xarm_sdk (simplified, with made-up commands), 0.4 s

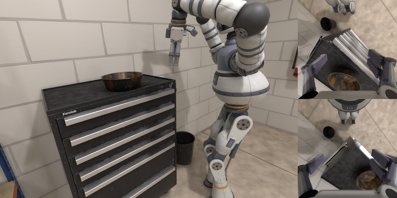R 281 -13 1216, 0 0 -100, 0 100 0, 120. L 331 231 1105, 14 -24 -96, 3 97 -23, 108. Camera 329 981 1174, 17 -93 -33, -99 -15 -7
right.set_servo_cartesian([281.2, -12.9, 1215.8, 179.9, 0.1, 180.0])
right.set_gripper_position(850)
left.set_servo_cartesian([331.1, 231.2, 1104.8, -166.3, 7.9, -179.6])
left.set_gripper_position(766)

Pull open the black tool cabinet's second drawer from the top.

right.set_servo_cartesian([280.9, -12.7, 1215.8, 180.0, 0.0, 180.0])
left.set_servo_cartesian([365.8, 256.5, 1016.0, -150.7, 13.4, -174.5])
left.set_gripper_position(664)
